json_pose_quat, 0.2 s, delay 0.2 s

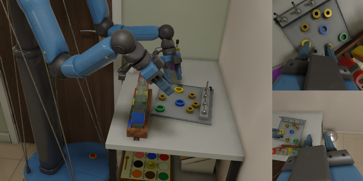R 608 -247 291, 60 29 -74, 44 -90 0, 42. L 561 137 99, 31 -23 -92, -57 -82 1, 55. Base. Camera 771 -1067 807, -26 80 -54, 94 33 2
{"right": {"position": [0.608, -0.247, 0.291], "rotation": [0.081, -0.910, -0.210, -0.348], "gripper": 0.042}, "left": {"position": [0.561, 0.137, 0.099], "rotation": [0.062, 0.935, -0.294, 0.186], "gripper": 0.055}, "base": [0.000, 0.000, 0.000]}

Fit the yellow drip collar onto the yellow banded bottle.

{"left": {"position": [0.585, 0.179, 0.054], "rotation": [0.062, 0.934, -0.283, 0.208]}}
